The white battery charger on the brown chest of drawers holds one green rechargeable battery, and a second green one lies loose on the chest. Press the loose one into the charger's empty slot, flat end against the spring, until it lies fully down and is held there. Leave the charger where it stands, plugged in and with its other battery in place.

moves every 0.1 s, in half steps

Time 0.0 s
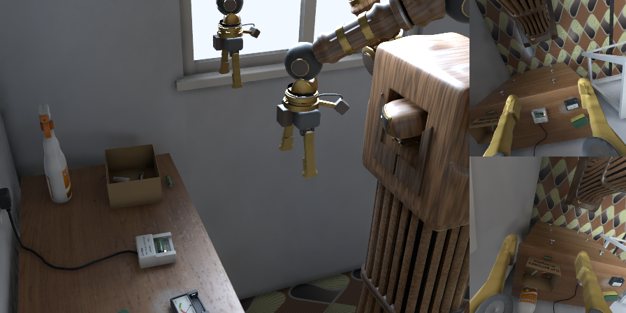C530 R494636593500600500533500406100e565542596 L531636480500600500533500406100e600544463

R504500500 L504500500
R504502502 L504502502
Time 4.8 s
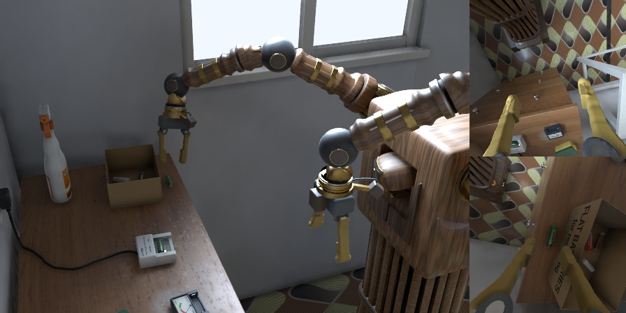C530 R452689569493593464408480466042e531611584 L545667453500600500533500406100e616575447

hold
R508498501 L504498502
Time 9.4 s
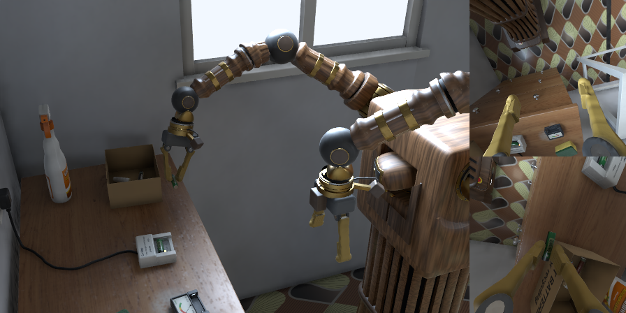C530 R456688541482594473410473466012e534607589 L546667453500600500533500406100e616575447

R520478348515502519500
R514482345515502519500
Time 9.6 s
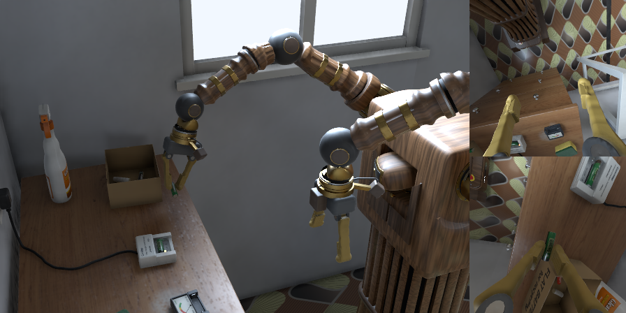C530 R457686528476594477411469465012e536604578 L546667453500600500533500406100e616575447

R508488347515502517500e496552348
R502496354513502515500e492576356
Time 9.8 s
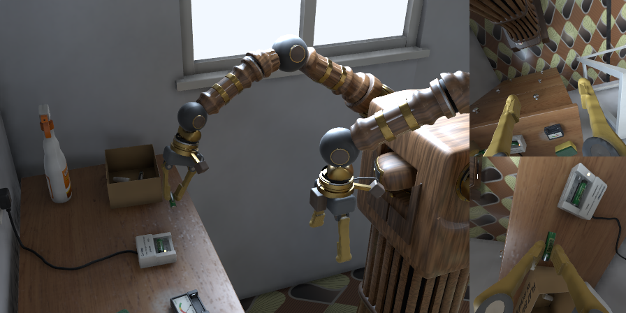C530 R457685515472594482413467464012e537604566 L546667453500600500533500406100e616575447

R499504364513502515500e491598366
R498510380509502513500e486612385
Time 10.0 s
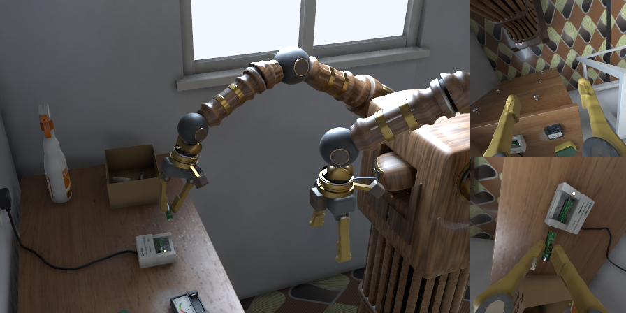C530 R456686503468594486414465464012e538608555 L546667453500600500533500406100e616575447

R499516400507502510500e484626403
R503514430
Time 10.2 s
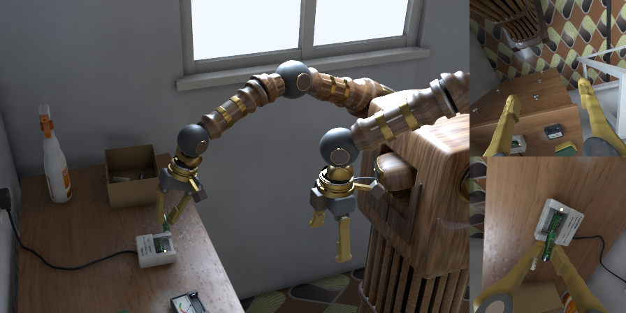C530 R455687495466593488414464463012e538614547 L546667453500600500533500406100e616575447

R508510463
R509502487
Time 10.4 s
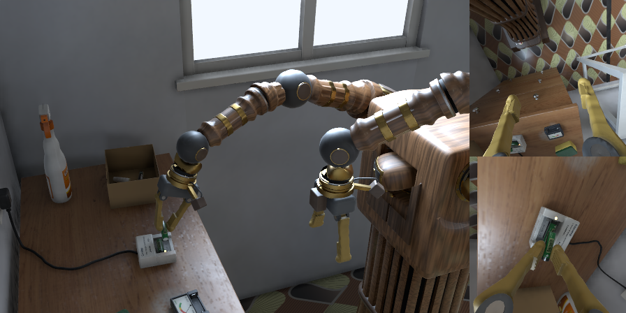C530 R455688492465593488414463463012e538619544 L546667453500600500533500406100e616575447

hold
hold
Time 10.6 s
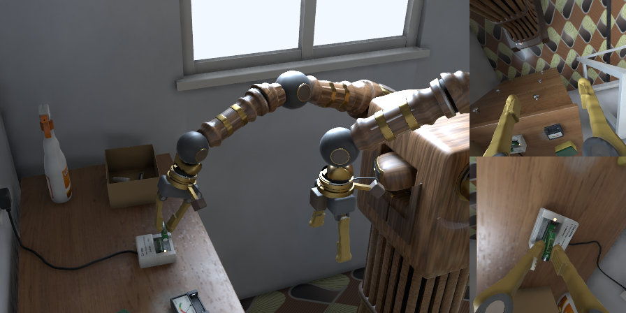C530 R455688491465593488414463464012e538619543 L546666453500600500533500406100e616575447

hold
R512510503502498502500
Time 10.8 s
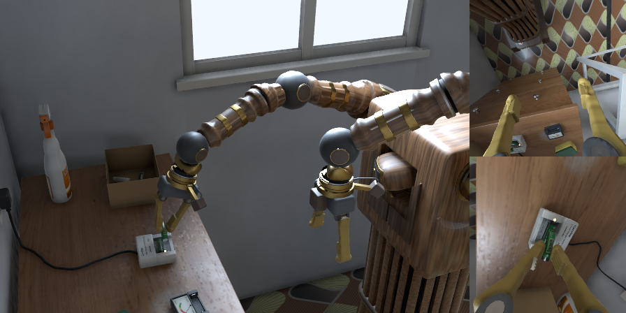C530 R455688491465593488414463463012e538619543 L546667453500600500533500406100e616575447

R516522501506498504500
R518534499
